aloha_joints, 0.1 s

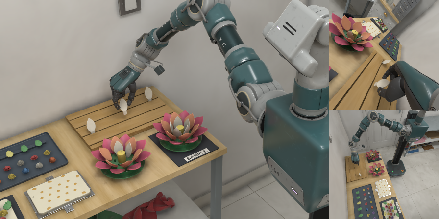R joints 9 118 -75 77 27 41 64, 264 -692 83, 5 -12 -99, 99 16 3, 14, tips 15 27 124, 15 68 126, 6 45 64, -10 42 57, -22 41 52. Torso joints 663. Base. Camera 659 681 1035, -30 -76 -57, -91 40 -5
[0.152, 2.057, -1.316, 1.343, 0.474, 0.716, 1.116, 0.15, 0.015, 0.027, 0.124, 0.015, 0.068, 0.126, 0.006, 0.045, 0.064, -0.010, 0.042, 0.057, -0.022, 0.041, 0.052, 0.663, 0.000, 0.000, 0.000]

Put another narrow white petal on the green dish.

[0.141, 2.095, -1.304, 1.350, 0.468, 0.740, 1.143, 0.00, 0.016, 0.034, 0.123, 0.016, 0.062, 0.124, 0.006, 0.045, 0.064, -0.010, 0.042, 0.057, -0.021, 0.041, 0.053, 0.663, 0.000, 0.000, 0.000]
